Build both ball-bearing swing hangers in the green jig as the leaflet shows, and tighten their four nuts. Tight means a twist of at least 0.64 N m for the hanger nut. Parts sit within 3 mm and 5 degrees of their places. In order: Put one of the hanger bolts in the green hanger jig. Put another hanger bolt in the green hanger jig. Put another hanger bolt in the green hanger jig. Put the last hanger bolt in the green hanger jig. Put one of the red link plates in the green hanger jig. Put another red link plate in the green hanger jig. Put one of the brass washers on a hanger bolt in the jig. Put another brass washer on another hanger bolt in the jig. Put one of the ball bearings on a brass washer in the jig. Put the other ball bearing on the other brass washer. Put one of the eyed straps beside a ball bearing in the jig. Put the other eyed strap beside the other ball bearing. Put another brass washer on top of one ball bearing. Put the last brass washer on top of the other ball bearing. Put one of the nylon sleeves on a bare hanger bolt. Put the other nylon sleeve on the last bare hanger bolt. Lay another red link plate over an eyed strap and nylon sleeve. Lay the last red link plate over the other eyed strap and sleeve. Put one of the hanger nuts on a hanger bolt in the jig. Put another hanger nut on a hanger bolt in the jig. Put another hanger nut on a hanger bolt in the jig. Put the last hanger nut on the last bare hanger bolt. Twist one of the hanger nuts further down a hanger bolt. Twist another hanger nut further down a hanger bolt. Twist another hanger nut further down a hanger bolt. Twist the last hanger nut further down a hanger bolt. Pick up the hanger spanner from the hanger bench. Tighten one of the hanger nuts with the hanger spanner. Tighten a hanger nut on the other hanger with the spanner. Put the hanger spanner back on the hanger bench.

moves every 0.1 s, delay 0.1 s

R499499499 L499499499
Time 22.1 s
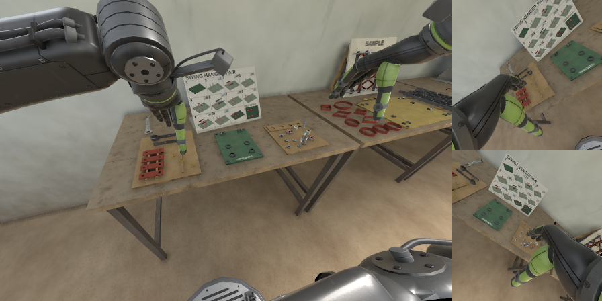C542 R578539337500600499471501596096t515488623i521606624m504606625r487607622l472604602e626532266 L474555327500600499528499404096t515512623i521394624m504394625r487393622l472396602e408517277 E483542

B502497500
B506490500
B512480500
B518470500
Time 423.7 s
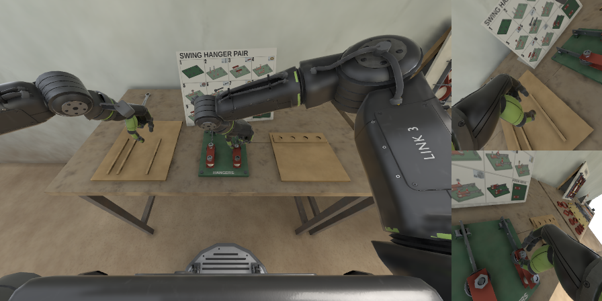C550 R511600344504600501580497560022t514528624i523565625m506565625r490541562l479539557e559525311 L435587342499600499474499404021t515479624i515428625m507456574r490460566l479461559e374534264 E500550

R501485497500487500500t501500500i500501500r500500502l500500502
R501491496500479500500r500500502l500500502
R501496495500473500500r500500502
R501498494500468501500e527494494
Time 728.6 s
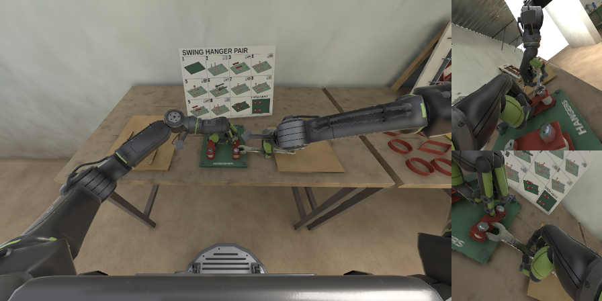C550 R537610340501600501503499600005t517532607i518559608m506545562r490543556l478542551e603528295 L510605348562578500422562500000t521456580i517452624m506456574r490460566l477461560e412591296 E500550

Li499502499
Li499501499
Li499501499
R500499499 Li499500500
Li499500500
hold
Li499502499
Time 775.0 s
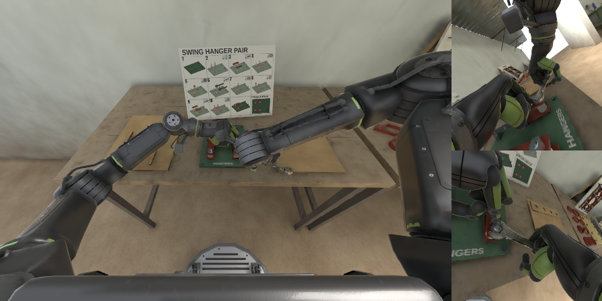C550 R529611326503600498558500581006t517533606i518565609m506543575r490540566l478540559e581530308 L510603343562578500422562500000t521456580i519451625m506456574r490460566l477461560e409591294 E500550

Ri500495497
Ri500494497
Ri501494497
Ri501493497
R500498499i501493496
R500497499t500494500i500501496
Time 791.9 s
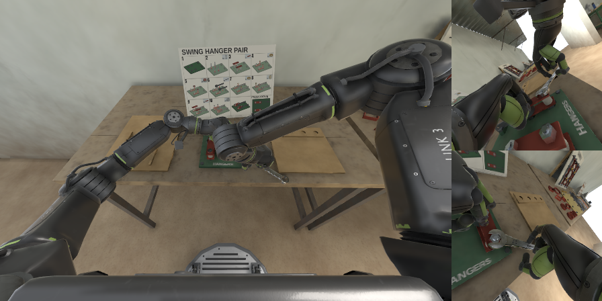C550 R524608322503600499584498555011t518534605i518577613m506544571r490541563l478539556e569527309 L509605347562578499422562500000t521456580i518453624m506456574r490460566l477461560e411591294 E500550

hold
R499504490499497499500
R501504492500493497500 Li500503498
R502503493500491497500m500500499 Li500502499
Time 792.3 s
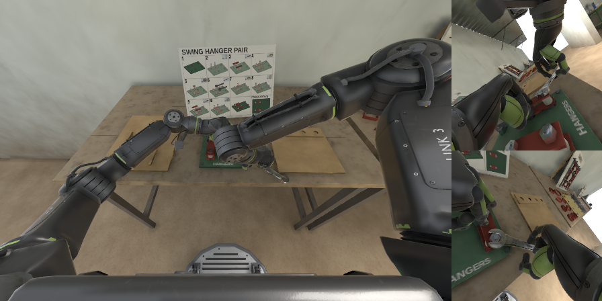C550 R525608323505600501580495560009t518534605i518574613m506544571r490541563l478539556e569527309 L510605347562579499421562500000t521456580i517453624m506456574r490460566l477461560e411591295 E500550

R503503495500491497500
R504503496501491497500 Li500501499
R503503497502490497500r500500499 Li500501499
R503502499502490497500 Li500500499
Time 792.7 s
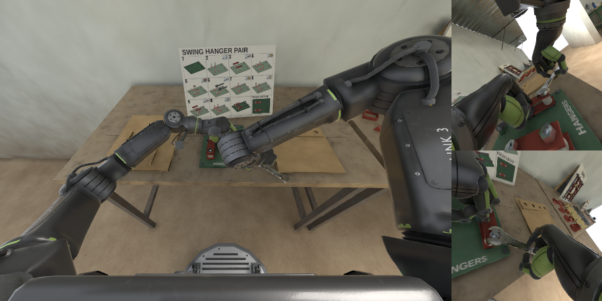C550 R527609325509599506570490571006t518535605i517567611m506544570r490541562l478539556e571526309 L510605348562579499421562500000t521456580i517452624m506456574r490460566l477461560e412591295 E500550

R503502500502491497500 Li499499500
R501501499501494498500i502489495l501501499
Rm500500499 Li499498500
R499501497
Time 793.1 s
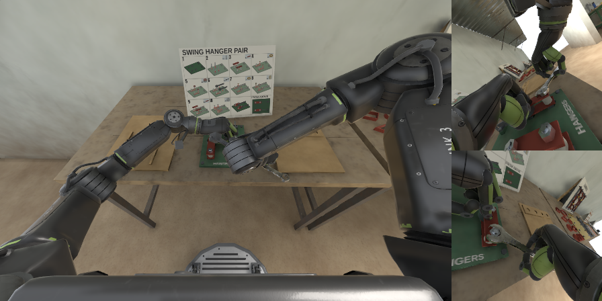C550 R528609326511599508564487575004t518535605i517564610m506544570r490541562l479540556e571526309 L509605348562579500421562500000t521456580i517452625m506456574r490460566l477461560e412591295 E500550

Li499498500
Li499498500
Li499498500
R500500499499496500500 Li499497500
R501500501499493500500
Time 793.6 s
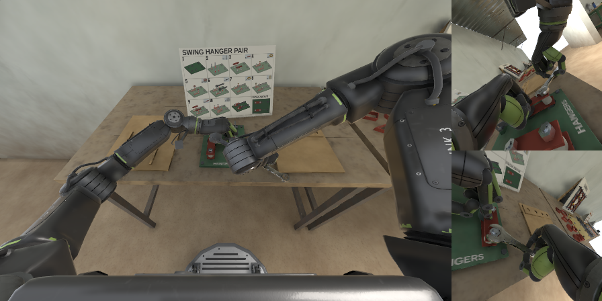C550 R528609326511599508563487577004t518534605i518563609m506544569r490541562l479540556e572526309 L509605348562579499421562500000t521456580i517451625m506456574r490460566l477461560e412591295 E500550

R501499501500494500500 Li499497500
R501498500t500501500 Li499497500
R500498499t500503500r500500499 Li499497500
Rt500504499i501493497m500500499l500500499 Li499496500
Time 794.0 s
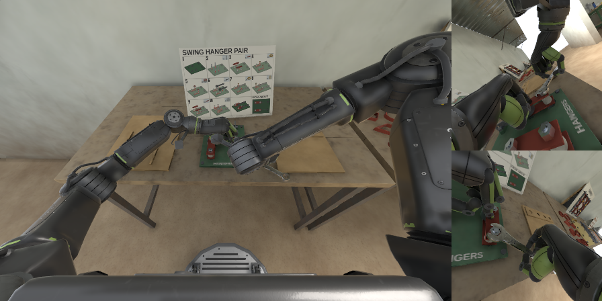C550 R529609327510599508559487580004t518534605i518561609m506544569r490541561l479540556e574525309 L509605348562579499421562500000t521456580i517450625m506456574r490460566l477461560e412591296 E500550

Rr500501498
Rm500500498
Ri501492496l500500499 L502507498
Rt501505498 L502501498
Ri502491495m500501499r500500499 L502494498i499496500
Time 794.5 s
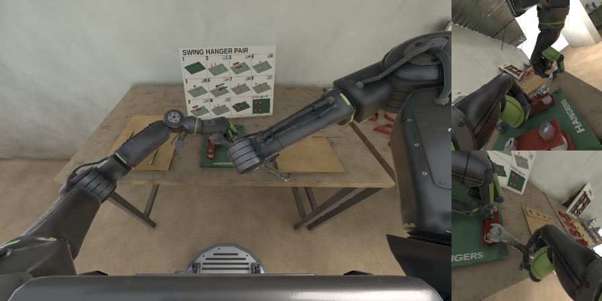C550 R529609327510599508559487580004t518534605i518561609m506544567r490542560l479540554e574525309 L509605348561579499421561500000t521456580i517450625m506456574r490460566l477461560e412591296 E500550

Rt500507497i502490495m500501499l500501499 L502488497
Ri502489495m500501498r499501498 L502485495i499497501
Rt500508496i502489494l500501498 L502490491i500501500
L503497488
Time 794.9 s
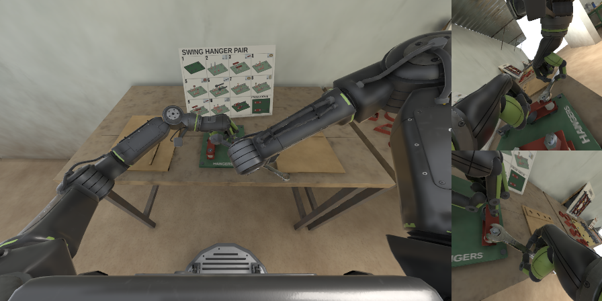C550 R529609326510599508559487580004t518534606i518561610m506545565r490542558l478541553e574525308 L510600346561579499421561500000t521456580i517450625m506456574r490460566l477461560e411589296 E500550

Rt501509495i503488493m500500498r500500498 L503501488e494500497
Re498497499 L502503490
L501505494i500501500
L500507497
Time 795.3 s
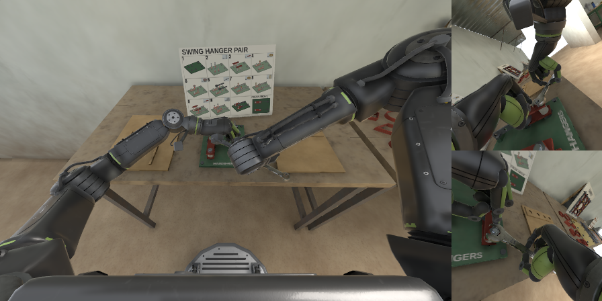C550 R529608326510599508559487580004t519534605i520561609m506545563r490542557l478541552e573524308 L511602342561579499421561500000t521456580i517451625m506456574r490460566l477461560e408589294 E500550

L499508499
L498509499
L498509499
Li501503499
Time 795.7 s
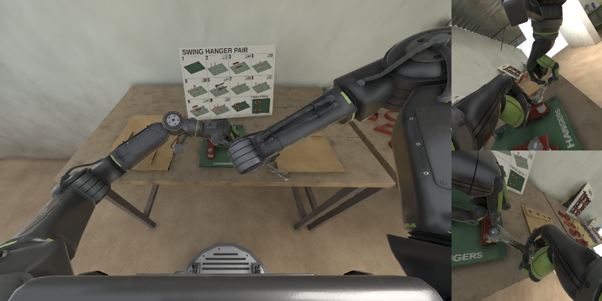C550 R529608327510599508559487580004t519534605i520561609m506545563r490542557l478541552e573524308 L510603342562579500421562500000t521456580i517449626m506456574r490460566l477461560e409590294 E500550

hold
Li501505498
Rt500507497i501491496r500501499l500500499
Rt500502499i500497499r500500499l500500499 Li501506498
Rt500499500i500501500r500499500l500500501 L500508499i501506498
Rt500496500i500503499r500500501l500500501 Li501506498
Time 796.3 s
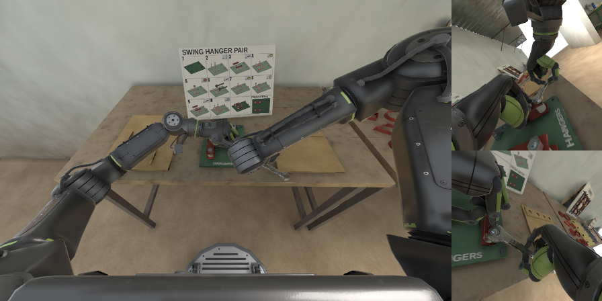C550 R529608327510599508559487580004t519534605i520562610m506545563r490543556l478541551e573524308 L510603343562579499421562500000t521456580i517449625m506456574r490460566l477461560e409591294 E500550

Rt500494500i500505499 Li500507498
Rt499491501i499510499m500499505r500499502l501499503
Rt498493501i497510499m500500506r500498506l500499503
Rt498495501i497506499m500500506l501498505 Li501508497
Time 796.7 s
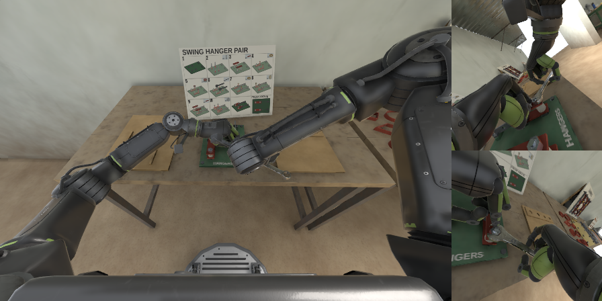C550 R529608327510599508559487580017t518526606i519571609m506544567r490541559l478541554e573524309 L510603343562579499421562500000t521456580i517449626m506456574r490460566l477461560e409591294 E500550

Ri498500499m500500506 Li501509497
Rm500499505r500500502l501499504
R501499499i500497500r500500502l500500502
R506499496499499501500r500500502l500500502 L499507499i502511496
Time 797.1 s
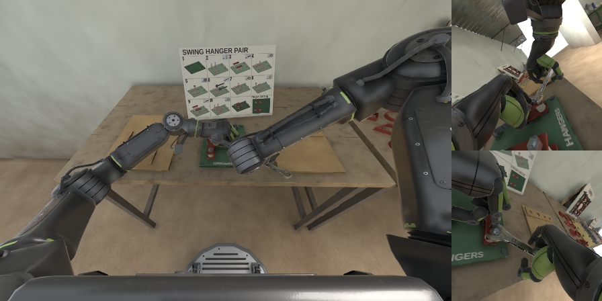C550 R529608326510599508559487580019t517523606i517571608m506543573r490540564l479539558e573524309 L510603343562579499421562500000t521456580i517449625m506456574r490460566l477461560e409591294 E500550

R511499493498497503500i500499500m500500501r500500502 L498507499
R513499491497497503500r500500502 Li502512496
R514500490497497503500
R513500490497497503500 Li502513495
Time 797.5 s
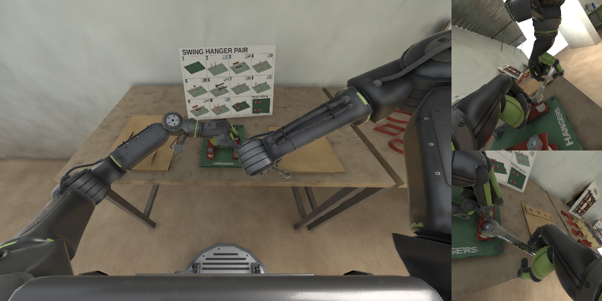C550 R533608324507600505556492582018t517523606i517570608m506543574r490540566l478539559e582523306 L510603343562579499421562500000t521456580i517450625m506456574r490460566l477461560e408591294 E500550

R513500491497497503500 Li502511496
R513499491497497502500
R511499491497497502500 Li502511496
R506499494
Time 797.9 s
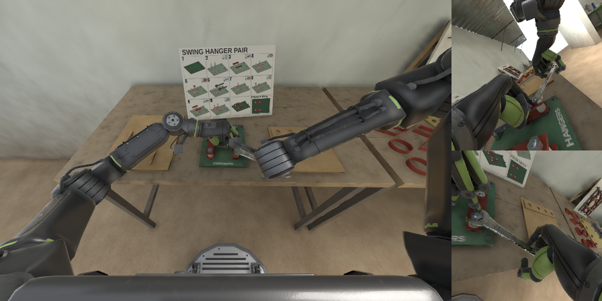C550 R538609319502600501553498585018t517524606i517570608m506543574r490540566l478539559e591523301 L510603343562578499422562500000t521456580i517451625m506456574r490460566l477461560e408591294 E500550

R502499498 Li502512495
hold
hold
R500500501500499500500t500502500i500499500 Li502513494
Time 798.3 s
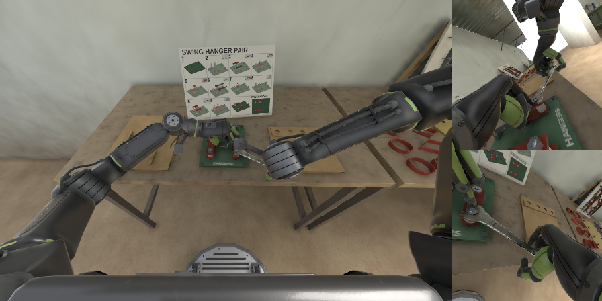C550 R540608319502600500552499586018t517524606i517570608m506543574r490540566l478539559e592523301 L510603343562578499422562500000t521456580i517450625m506456574r490460566l477461560e408591294 E500550

R502501503500498500500t501505499i501495499m500500499r500500499
R503502504500497500500t500503500i500497500m499500500r500500499
R502501504t500506498i501494498m500500499l501500499 Li503515494
R501500502500499500500t500499500i500500501m500500501r500500501l501500500
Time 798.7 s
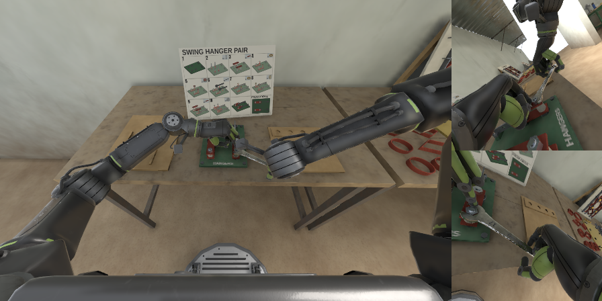C550 R541609320502600500549499587013t517527606i517567607m506543574r490540565l478539559e594524300 L510603343562578499422562500000t521456580i517450625m506456574r490460566l477461560e408591294 E500550

Rt501503499i501495499m500500499r500500499l501500499 Li503516494
Rt500497501i499502501m500500501r500500501l500500501 Li503514494
Rt500503501i500495501 Li503516493
Rt500503501i500496501
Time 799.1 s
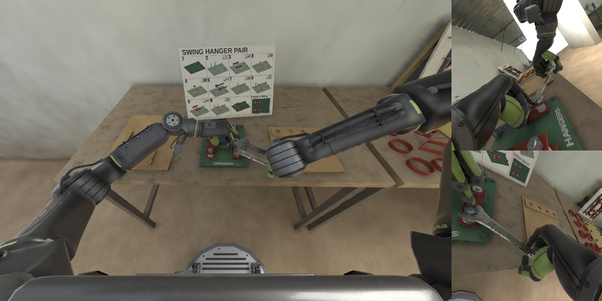C550 R541609320501600500549499587011t517528606i518565607m506543574r490540566l479539559e595524300 L510603343562578500422562500000t521456580i520451625m506456574r490460566l477461560e408591294 E500550

Li499516493
Rt500503500i501494500 Li502516493
Rt500503500i501494500
Rt500503500i500500499
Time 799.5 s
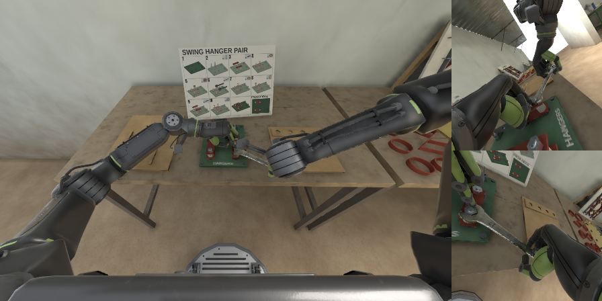C550 R541609321501600500549499587004t517532607i518560609m506543574r490540566l479539560e595524300 L510603343562578499422562500000t521456580i517452624m506456574r490460566l477461560e408591294 E500550

Rt501503498i501496497m500500499r500500499l500500499
Rt501511493i502488491m500500497r500500497l500500498 Li503514494
Rt502519488i504480487l501500497
Rt502520487i504481486m500500497r500500497
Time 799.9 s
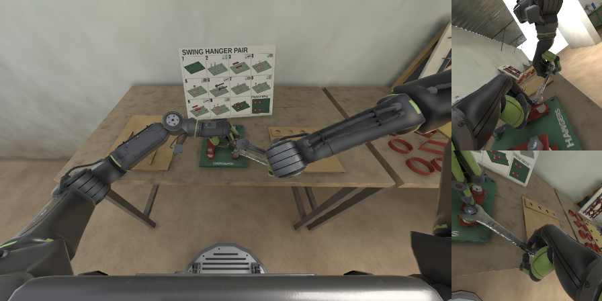C550 R541609320502600500549499587000t518537605i520551605m506544570r490540564l479539558e594524300 L510602343562578499422562500000t521456580i517453624m506456574r490460566l477461560e408591294 E500550

Rt503521487i504483488m500500497r500500497l501501497 Li503513494
Rt503520487m500500497r500500497 Li502512495
Rt503520487i504484488m500500497r500500497l500500498
Rt503521486i504482487m500500497r500500497l500500498 Li503513494
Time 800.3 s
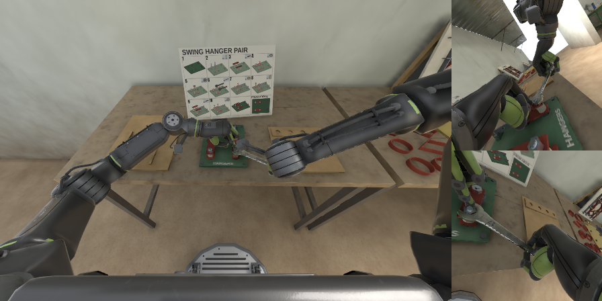C550 R541609320502600500548499587000t518540605i520550606m506544566r490540561l479540555e594524300 L510602343562578500422562500000t521456580i519454624m506456574r490460566l477461560e408590294 E500550

Rt503521485i504481486m500500497l500500498 Li501512495
Rt503522485m500501498r500501497l500501498 Li501511495
Rt504523483i505481484l500501498
Rt503522484i504482485 Li502511495
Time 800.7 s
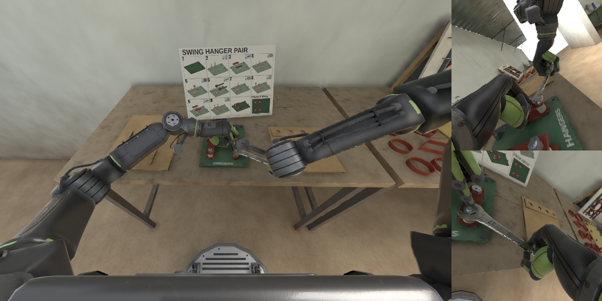C550 R541609321502600500549499587000t518540606i520549607m507545563r490541558l479541552e595524300 L510602343562578499422562500000t521456580i517453624m506456574r490460566l477461560e408590294 E500550

R500502500t503519487i504484488r500501499l500501499 Li502511495
R499504500t503520487r499502499e497500502 L499508499i502511495
R499503499m500499501 L499501498
Rt503518488i504485489r500501500 L499494498
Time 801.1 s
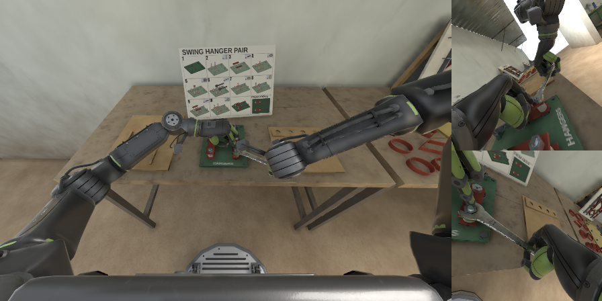C550 R540611320501600500549499587000t518541606i519550607m507545563r490542556l478542551e594524300 L510602343562579499421562500000t521456580i519454624m506456574r490460566l477461560e408590294 E500550

Rt502516489i503487490r500500501l500500501 L498492503i500511495
Rm500500501 L499494509
Rt502517488i503486489 L500499512i499496502
Rt503518487i504485488 L500503511i498494503
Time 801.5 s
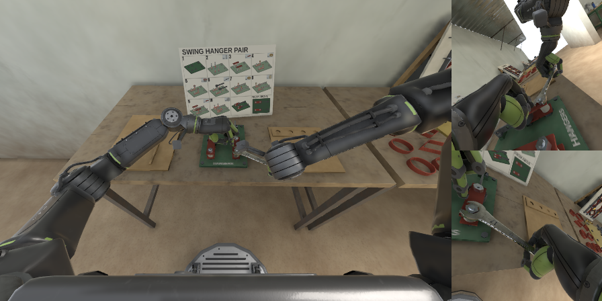C550 R541611320501600500549499587000t518541606i520550607m507544564r490542557l478542552e594524300 L510600345561579499421561500000t521456580i520462621m506456574r490460566l477461560e410589296 E500550

L499507506i498495502
L499510501i499496501
L500512499
L500511499i499498501
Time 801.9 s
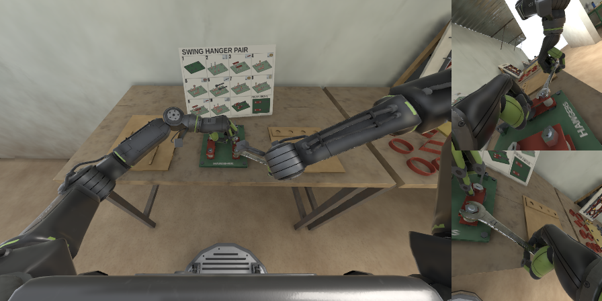C550 R541611320501600500549499587000t518541606i519550607m507544564r490542557l478542552e594524300 L509604348561579499421561500000t521456580i518455623m506456574r490460566l477461560e412591295 E500550

L500510499i499498501
L501510499i499497501
hold
Li499499500
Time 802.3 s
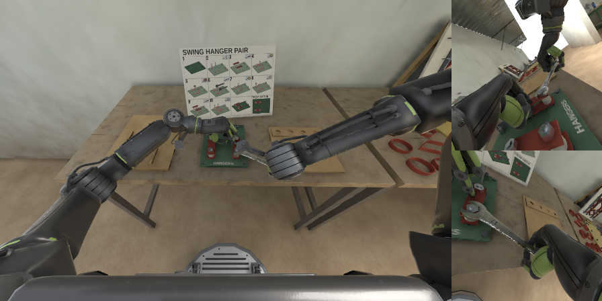C550 R541611320502600500549499587000t518541606i519550607m507544564r490542557l478542552e594524301 L509604348562579499421562500000t521456580i517452625m506456574r490460566l477461560e412591296 E500550

hold
Li500501500
R502499501 Li500501500
Li500503499
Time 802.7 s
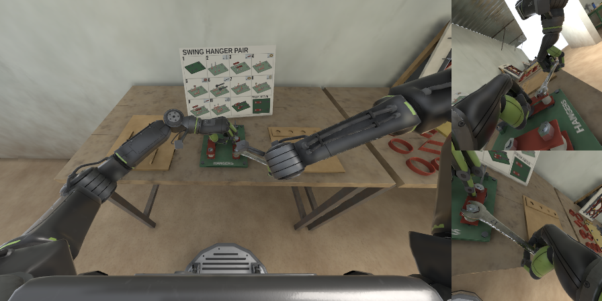C550 R541611320502600500549499587000t518541606i519550607m507544564r490542557l478542552e594524300 L509604348562579499421562500000t521456580i517451625m506456574r490460566l477461560e412591296 E500550

Li500501500
hold
hold
R499499496500503500500 Li500501500
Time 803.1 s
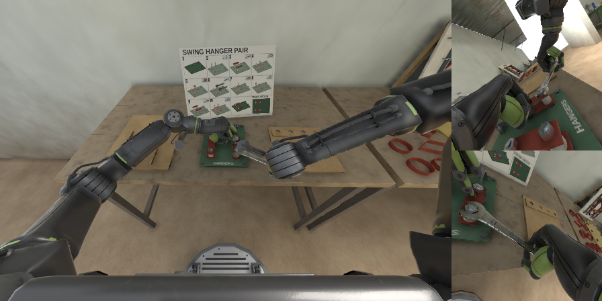C550 R541611321502600500549499587000t518541606i519550607m507544564r490542557l478542552e595524300 L509604348562579499421562500000t521456580i517451625m506456574r490460566l477461560e412591296 E500550

R497499493500506500500
R495500492500508500500
R495500492500508500500
R497500495t504523482i505479482
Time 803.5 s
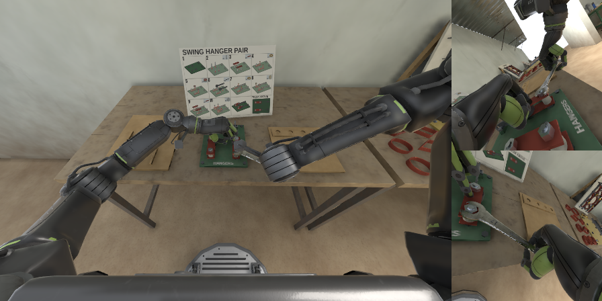C550 R539611318502600500558499582000t518541606i519550607m507545564r490542557l478542552e590525303 L509604348562579499421562500000t521456580i517451625m506456574r490460566l477461560e412591296 E500550

Rm500500499r500501499l501500499 Li500502499
hold
Li500503499
R499499498500500500500m500500499r500500499l500500499 Li500502499
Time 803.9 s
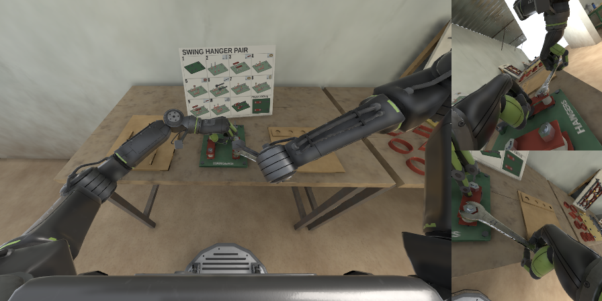C550 R539611317502600500559499581000t518541606i520550607m507545564r490543557l478542551e589525303 L509604348562578499422562500000t521456580i517451625m506456574r490460566l477461560e412591296 E500550

Li501504499
Rt504521484i505481483m500501498r500501498l500501499 Li500503499
Rt503516488i504484488m500501497r500501498l500501498
Rt502511491i503489491r500501498
Rt501506495i502493495m500501497r499501498l500501498 Li500502499
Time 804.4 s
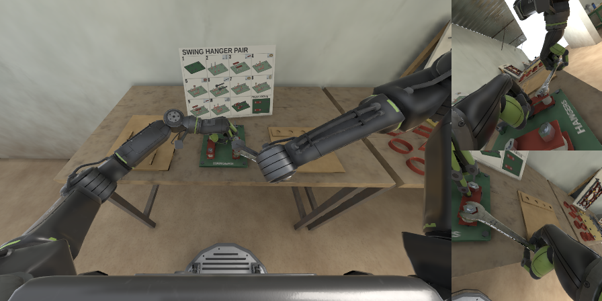C550 R539611317502600500559499581000t518541606i519550607m507546561r490544554l478543549e589525303 L509604348562578499422562500000t521456580i517452625m506456574r490460566l477461560e412591296 E500550

Rt500501498i501498498r499501498
R499499498500501500500t500499499i501500499m500499500r500500501l500500501
R497499495500504500500m500498504r500499503l501498503 Li499500500
R495499493501506500500m500498505r500498505l501498504 Li499500500
R496500494t501506496i501492495m500498505r500498505l501498504
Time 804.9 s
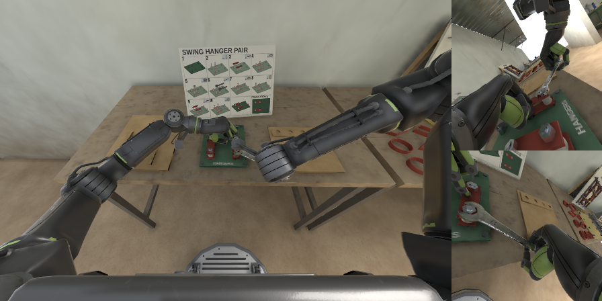C550 R538611316502600500563499578000t518539605i520554609m506545564r490543556l478542551e587525304 L509604348562579499421562500000t521456580i517452624m506456574r490460566l477461560e412591296 E500550

Rt502515490i503482487r500499503 Li500501500
Rt504521485i504475479m500500501r500501500l501500501
Rt503517488i502477481m500501499r500501498l500501498
R497500496500500500500t504517488i505476480m500501498
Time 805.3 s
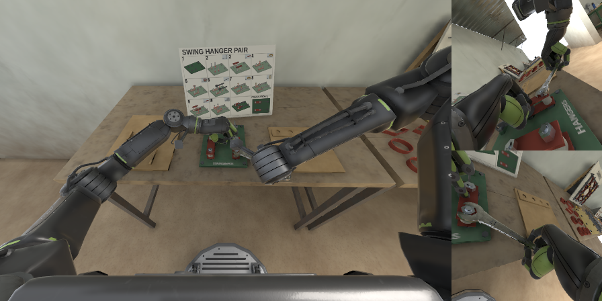C550 R538611316502600500564499577000t517544603i519554608m507545565r490542558l478541553e586526304 L509604348562579499421562500000t521456580i517451625m506456574r490460566l477461560e412591295 E500550

R496500493500503500500t504518488m500500498r500501497 Li500502499
R494500491500505501500i506476481
R495500492 Li500503499
Li500501500
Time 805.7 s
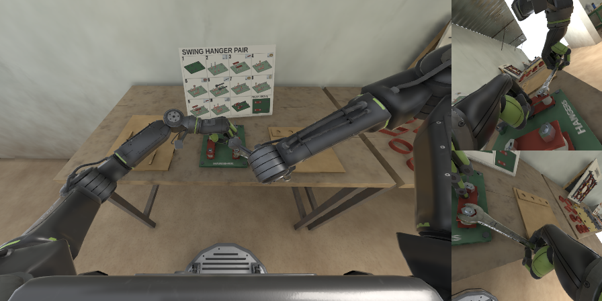C550 R537611315501600499568500574000t517545604i519554608m507546564r490543556l478542551e585526305 L509604348562578499422562500000t521456580i517452625m506456574r490460566l477461560e412591295 E500550

Rt505518486
Rt505519486i506475480 Li500503499
R498500494500499500500
R501500497500496500500
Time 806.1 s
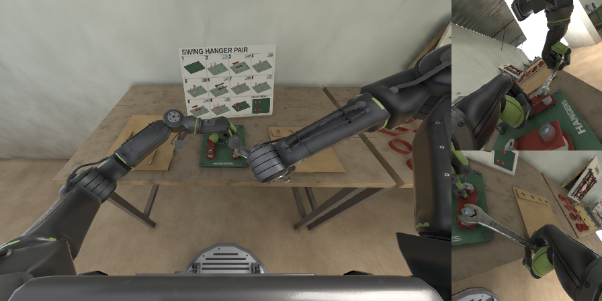C550 R537610315501600499567500574000t517545604i519554609m507546564r490543556l478542551e585526305 L509604348562579499421562500000t521456580i517452625m506456574r490460566l477461560e412591295 E500550

R503500500501493499500
R504500502501491499500
R505500504501491500500m500500499
R506499506501492500500e511496493
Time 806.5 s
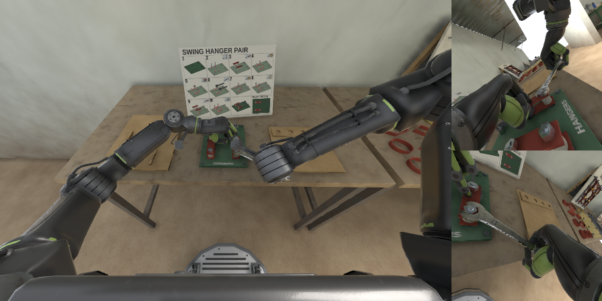C550 R539611317502600499557500582000t516544605i519551608m507545562r490543556l478542551e590526303 L509604348562579500421562500000t521456580i517451625m506456574r490460566l477461560e412591296 E500550

R506499506501493500500i505477481e510496494
R503499504
hold
Li500504499
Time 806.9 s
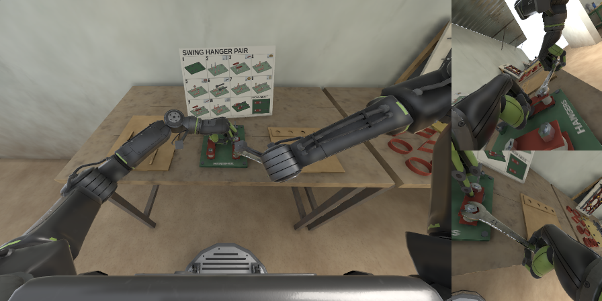C550 R540611319502600500553499585000t516543605i520550608m507545562r490543556l478542551e592525302 L509605348562579499421562500000t521456580i517451625m506456574r490460566l477461560e412591296 E500550

hold
Ri505478481
hold
Li501505498
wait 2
L501502499i501506498
L501494498
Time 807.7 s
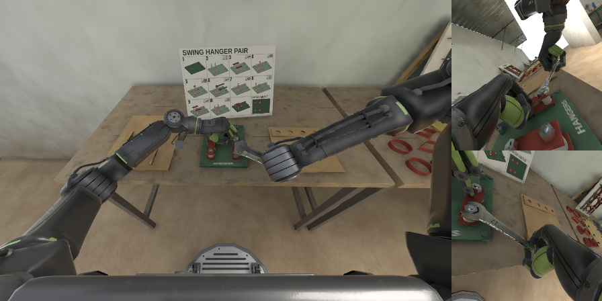C550 R540611319502600500553499585000t516543605i519550608m507545562r490543556l478542551e592525302 L509604348561579499421561500000t521456580i517453624m506456574r490460566l477461560e412591296 E500550

L502488497i501506498e496492504
L501486496i500502499e495491503
L501490491i500498501
L502496487
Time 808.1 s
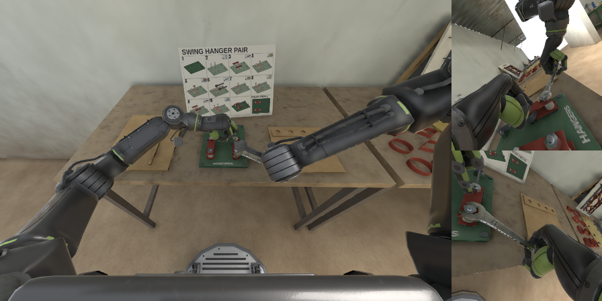C550 R540611319502600500553499585000t516543605i519550608m507545562r490543556l478542551e592525301 L510600345561579499421561500000t521456580i518455624m506456574r490460566l477461560e410588296 E500550

L502502487
L502503490i499498501
L501505495
L500507498
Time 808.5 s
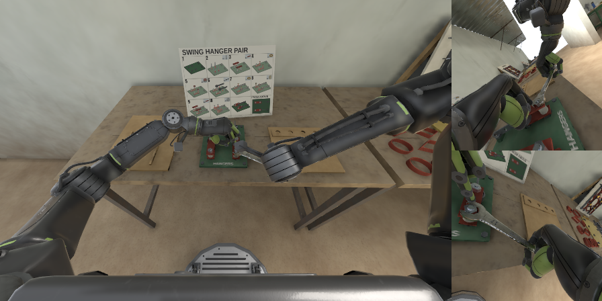C550 R540611319502600500553499585000t516543605i519550608m507545562r490543556l478542551e592525301 L511602342561579499421561500000t521456580i517453624m506456574r490460566l477461560e409590294 E500550

L499508499
L499508499
L499508499
hold
